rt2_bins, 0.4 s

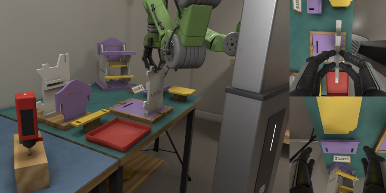R 465 -210 927, 32 -1 -95, -26 96 -10, 126, tips 18 -74 147, 18 74 147, -18 74 147, -18 -74 147. L 301 55 995, 8 -19 -98, -96 -29 -2, 6, tips 18 11 146, 18 -12 146, -18 -12 146, -18 11 147. Base. Camera -410 803 1179, 69 -67 -29, -69 -73 5

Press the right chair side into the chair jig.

0 128 128 128 128 128 128 0 128 128 128 128 128 128 128 128 128 128 128 128 161 167 162 129 121 128 190 128 141 129 128 116 129 128 116 129 128 142 128 128 128 128
